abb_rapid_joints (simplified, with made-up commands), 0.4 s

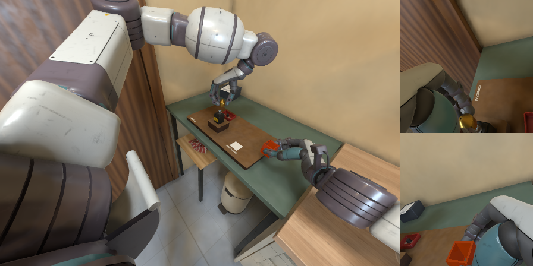R joints 107 35 -92 127 22 -50 134, 615 175 94, 1 82 -57, 100 -1 0, 34, tips 22 29 153, 29 83 154, 6 83 155. L joints 155 59 -129 105 96 -115 163, 622 467 161, 1 -1 -100, 59 -80 1, 19, tips 21 -36 153, 33 -76 154, 8 -76 154. Torso joints 419. Base. Camera 191 67 469, 45 60 -66, 80 -60 0
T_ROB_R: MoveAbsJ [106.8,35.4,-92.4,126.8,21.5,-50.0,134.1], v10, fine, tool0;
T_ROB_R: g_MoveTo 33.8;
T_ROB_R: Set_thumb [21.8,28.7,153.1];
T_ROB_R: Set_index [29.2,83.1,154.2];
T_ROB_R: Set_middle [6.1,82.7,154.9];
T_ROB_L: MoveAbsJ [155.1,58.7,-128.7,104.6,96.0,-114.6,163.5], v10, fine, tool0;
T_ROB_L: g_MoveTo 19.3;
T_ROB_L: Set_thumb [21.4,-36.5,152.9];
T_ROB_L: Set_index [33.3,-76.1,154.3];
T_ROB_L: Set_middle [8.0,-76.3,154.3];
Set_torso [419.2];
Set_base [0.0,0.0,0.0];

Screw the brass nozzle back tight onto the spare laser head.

T_ROB_R: MoveAbsJ [106.9,35.5,-92.4,127.0,21.6,-50.1,134.1], v10, fine, tool0;
T_ROB_R: g_MoveTo 19.3;
T_ROB_R: Set_thumb [23.8,57.6,145.0];
T_ROB_R: Set_index [29.5,63.4,148.2];
T_ROB_R: Set_middle [6.4,72.0,150.8];
T_ROB_L: MoveAbsJ [153.7,58.7,-129.9,104.0,97.8,-114.0,167.9], v80, fine, tool0;
T_ROB_L: g_MoveTo 4.3;
T_ROB_L: Set_thumb [22.8,-58.0,146.1];
T_ROB_L: Set_index [31.6,-65.3,150.5];
T_ROB_L: Set_middle [7.7,-65.5,149.6];
Set_base [0.2,0.1,0.0];
